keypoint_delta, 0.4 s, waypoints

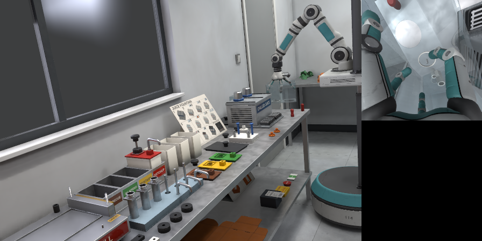R 714 444 2625, 0 100 0, -95 0 30, 158, tips 0 -112 133, 36 -11 147, 61 84 139, -60 84 139, -33 -10 146. Base. Camera 616, -3 21 98, 99 14 0

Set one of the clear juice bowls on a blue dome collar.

R487419493504501595498501402t500489491i513499500m508512490r494512491l485501500 B500500500
